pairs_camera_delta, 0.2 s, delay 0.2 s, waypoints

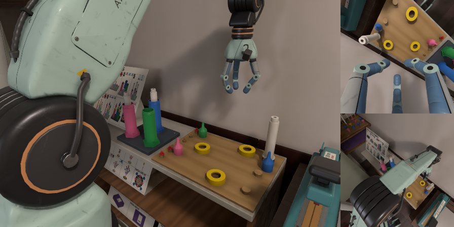R 215 -83 662, 4 92 40, -80 -21 56, 38, tips 0 -27 147, 24 13 147, -23 13 146. Base. Camera 448, -5 -92 -40

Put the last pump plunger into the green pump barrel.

position x=+80 y=+25 z=-44 rotation rx=-0.4 ry=+2.2 rz=+0.9 grip=-1 thumb thumb_x=+0 thumb_y=+0 thumb_z=+0 index index_x=+0 index_y=+0 index_z=+0 middle middle_x=+0 middle_y=+0 middle_z=+0 | base forward=+0 left=+0 turn_left=+0.0
